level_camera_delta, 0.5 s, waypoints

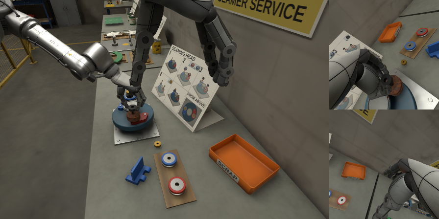R 15 124 255, 0 100 0, 100 0 8, 104, tips 9 -10 133, 25 112 135, 7 113 135, -11 113 131. L -144 445 619, 0 100 0, -99 0 12, 28, tips 15 -28 134, 26 -72 136, 7 -73 135, -11 -47 61. Camera 1457, -1 60 80, 100 2 0

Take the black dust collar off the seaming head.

R499500500500500500500 L512460455500502500485t502480494i498511497m499507498r500500499
